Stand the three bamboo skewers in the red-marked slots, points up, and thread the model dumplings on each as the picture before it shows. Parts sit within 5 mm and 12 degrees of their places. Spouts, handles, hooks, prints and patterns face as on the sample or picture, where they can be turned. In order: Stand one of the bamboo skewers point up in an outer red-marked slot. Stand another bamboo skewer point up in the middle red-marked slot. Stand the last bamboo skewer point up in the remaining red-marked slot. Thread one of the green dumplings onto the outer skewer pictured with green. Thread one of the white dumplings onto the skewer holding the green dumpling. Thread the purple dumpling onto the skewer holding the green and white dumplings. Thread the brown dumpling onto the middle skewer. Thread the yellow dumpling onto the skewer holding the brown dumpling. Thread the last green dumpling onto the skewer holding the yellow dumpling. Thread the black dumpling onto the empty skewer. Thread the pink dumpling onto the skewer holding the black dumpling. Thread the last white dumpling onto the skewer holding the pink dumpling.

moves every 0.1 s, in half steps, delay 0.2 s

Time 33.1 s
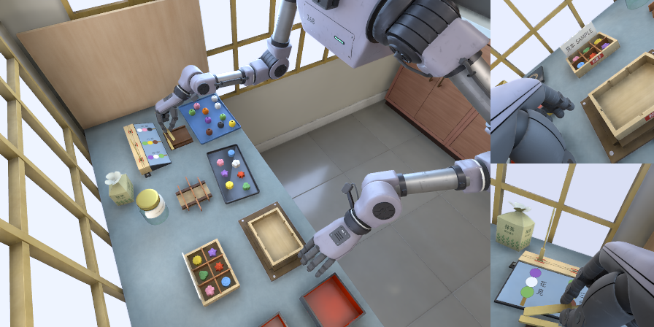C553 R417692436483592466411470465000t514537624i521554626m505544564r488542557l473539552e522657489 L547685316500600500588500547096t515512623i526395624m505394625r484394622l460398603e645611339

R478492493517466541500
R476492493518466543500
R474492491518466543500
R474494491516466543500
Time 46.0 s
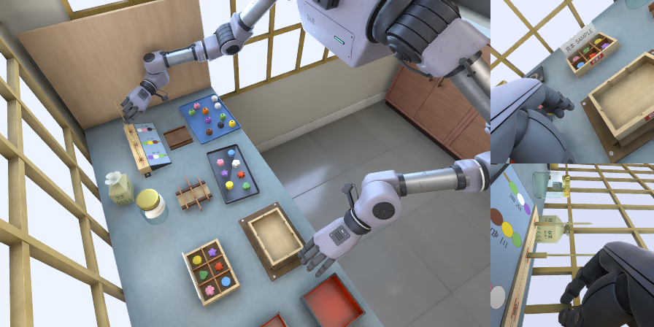C553 R378687443424550459525465410000t515536624i521554626m505545562r488543556l472540551e480639499 L547685316500600500588500547096t515512623i526395624m505394625r484394622l460398603e645611339

R500508500
R500510498498500500500
R500510498
R500510500
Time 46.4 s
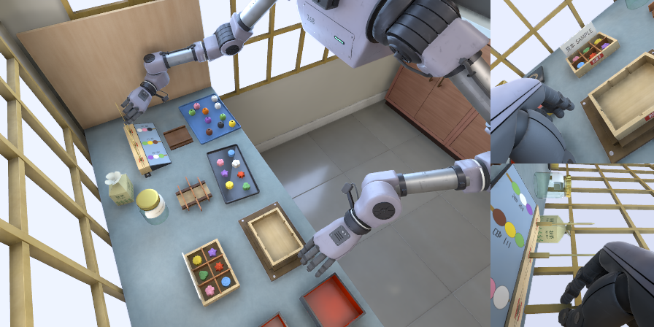C553 R378688443424550459525464410000t515536624i521554626m505545562r488543556l472540551e480638499 L547685316500600500588500547096t515512623i526395624m505394625r484394622l460398603e645611339

R500512500
R500510500
R500510500
R500512500
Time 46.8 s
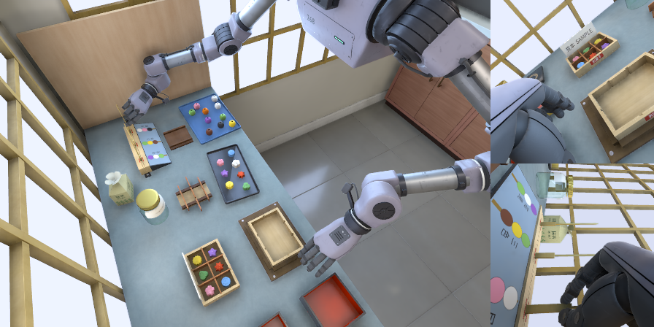C553 R378690443424550459525464410000t515536624i521554626m505545562r488543556l472540551e478638497 L547685316500600500588500547096t515512623i526395624m505394625r484394622l460398603e645611339

R500514500
R500512498
R500510500
R500510500
